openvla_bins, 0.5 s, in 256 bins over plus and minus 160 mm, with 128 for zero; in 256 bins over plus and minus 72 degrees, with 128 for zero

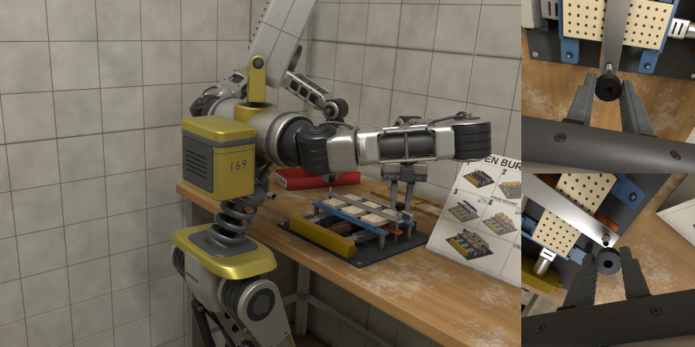R 371 83 1404, -3 96 29, 100 5 -5, 26. L 213 10 1610, -3 95 30, -84 13 -52, 27. Base. Camera 602, 3 -96 -29

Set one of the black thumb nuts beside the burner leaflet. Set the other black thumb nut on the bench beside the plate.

167 160 84 127 158 137 1 117 127 145 126 161 139 0 128 128 128
